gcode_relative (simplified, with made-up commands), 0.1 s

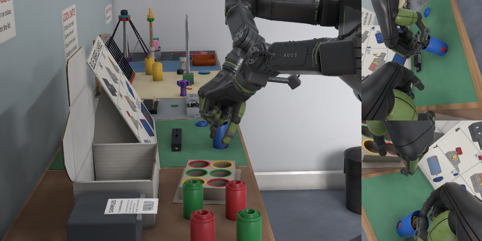R 435 68 56, 1 2 -100, 84 54 2, 0, tips 18 39 105, 19 55 107, 6 43 74, -10 40 66, -21 39 59. L 438 194 69, 32 15 -93, -42 91 0, 26, tips 15 -18 124, 16 -75 126, 6 -43 74, -10 -41 66, -21 -39 59. Base. Camera 504 1505 486, 2 -96 -28, -100 -1 -2

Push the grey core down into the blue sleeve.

T1 G91 G1 X0.2 Y0.2 Z-0.5 A0.0 B0.0 C0.0 S5.9
T2 G91 G1 X0.0 Y0.0 Z0.0 A0.0 B0.0 C0.0 S25.8
